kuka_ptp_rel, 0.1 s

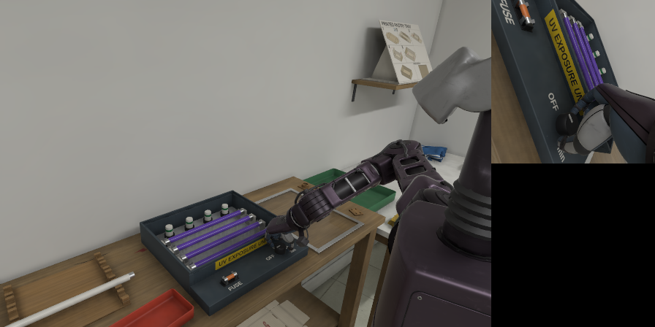R joints 108 83 -133 136 33 -67 63, 385 -319 47, -4 -30 -95, 100 3 -5, 24, tips 11 14 104, 12 64 105, 5 37 55, -8 35 48, -18 34 44. Torso joints 656. Base. Camera 137 382 591, 43 -82 -38, -88 -48 4

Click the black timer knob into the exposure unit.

PTP_REL {A1 0.12, A2 0.01, A3 0.10, A4 0.05, A5 0.20, A6 -0.11, A7 -0.12}
GRIP(25.4)
SET_middle({middle_x 0.0, middle_y 0.4, middle_z 1.1})
SET_ring({ring_x 0.0, ring_y -0.5, ring_z 1.1})
SET_little({little_x 0.1, little_y -0.7, little_z 1.2})
